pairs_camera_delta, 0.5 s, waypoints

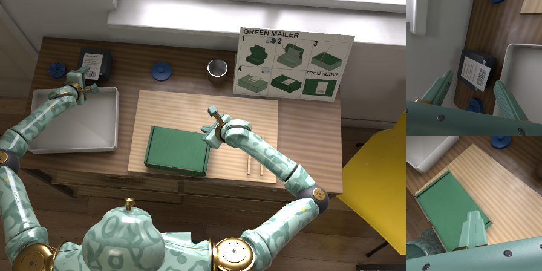R 7 -21 1386, -48 -8 87, 60 -76 26, 0. L -431 -213 1473, 14 -47 87, -6 88 48, 69. Base. Camera 1516, 0 -32 -95

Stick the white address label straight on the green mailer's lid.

R: position x=+0 y=+0 z=+0 | L: position x=-33 y=-24 z=+19 rotation rx=+4.2 ry=-3.2 rz=-1.5 | base forward=+0 left=+0 turn_left=+0.0
